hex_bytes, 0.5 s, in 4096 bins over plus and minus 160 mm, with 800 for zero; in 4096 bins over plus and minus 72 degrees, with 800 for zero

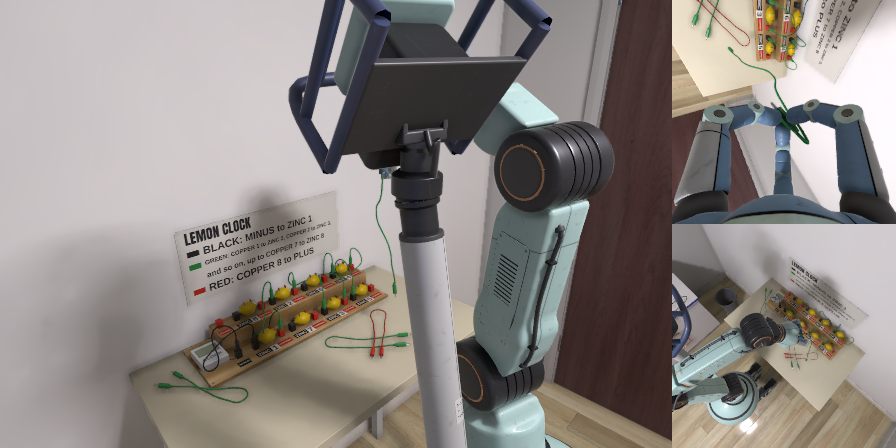R 101 200 938, -13 80 58, -18 -59 78, 8, tips 0 -12 131, 12 5 132, -11 4 132. Base. Camera 697, -1 34 94, 100 4 0

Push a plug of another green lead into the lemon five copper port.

47C70BC7B80C6EA970FFF800800800800800800800800800800800800
